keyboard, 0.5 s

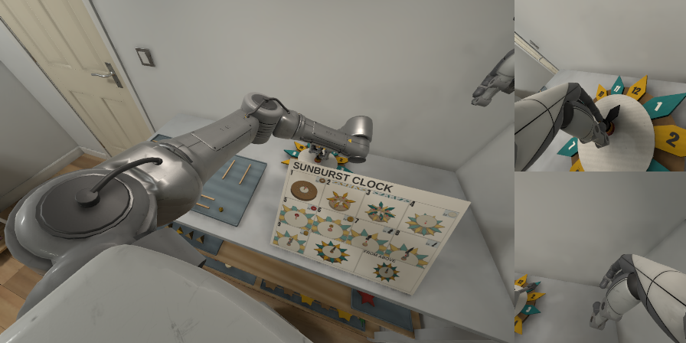R 511 220 421, -11 99 9, 66 0 75, 17, tips 16 28 122, 18 74 124, 7 47 80, -11 44 72. L 264 569 593, 0 100 1, 65 0 -76, 0, tips 18 -41 121, 19 -59 122, 7 -47 75, -11 -44 67. Base. Head 35 48. Camera 1484, 0 75 66, 100 0 0

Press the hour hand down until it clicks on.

L> f5 thumb 2 -16 -7 index 3 15 -7 middle 0 1 -2 ring 0 0 -3
